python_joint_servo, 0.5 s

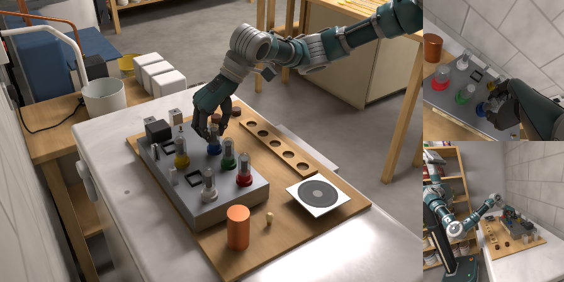R joints 42 39 -29 100 41 -80 20, 618 -203 112, 3 1 -100, 99 16 3, 16, tips 16 31 124, 25 65 125, 6 61 124, -10 43 56, -22 42 51. Torso joints 712. Base. Camera 854 517 652, -24 -76 -60, -94 33 -4
arm.servo_j([0.731, 0.688, -0.508, 1.739, 0.716, -1.398, 0.357])
arm.gripper.move(0.016)
arm.move_thumb(0.016, 0.031, 0.124)
arm.move_index(0.025, 0.065, 0.125)
arm.move_middle(0.006, 0.061, 0.124)
arm.move_ring(-0.010, 0.043, 0.056)
arm.move_little(-0.022, 0.042, 0.051)
torso.move(0.712)
base.move(0.000, 0.000, 0.000)

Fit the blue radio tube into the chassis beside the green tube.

arm.servo_j([0.748, 0.684, -0.513, 1.739, 0.720, -1.423, 0.359])
arm.gripper.move(0.021)
arm.move_thumb(0.016, 0.029, 0.124)
arm.move_index(0.025, 0.068, 0.126)
arm.move_middle(0.005, 0.063, 0.125)
arm.move_little(-0.021, 0.041, 0.051)
